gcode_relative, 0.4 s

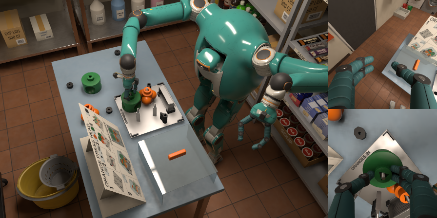R 531 -124 102, -1 -1 -100, -81 -58 2, 35, tips 0 -26 145, 12 26 146, -12 26 146. L 425 503 378, 64 20 -74, 31 -95 1, 39, tips 0 29 146, 12 -27 147, -12 -27 147. Base. Camera 1070 797 1376, -39 -47 -79, -80 60 3

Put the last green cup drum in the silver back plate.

T1 G91 G1 X-0.7 Y-6.5 Z28.6 A0.8 B-5.4 C0.3 S55.4
T1 M100 (thumb) 0.0 -9.3 1.1
T1 M100 (index) 0.0 9.5 0.1
T1 M100 (middle) 0.0 6.8 0.0
T2 G91 G1 X0.0 Y0.0 Z0.0 A0.0 B0.0 C0.0 S39.9
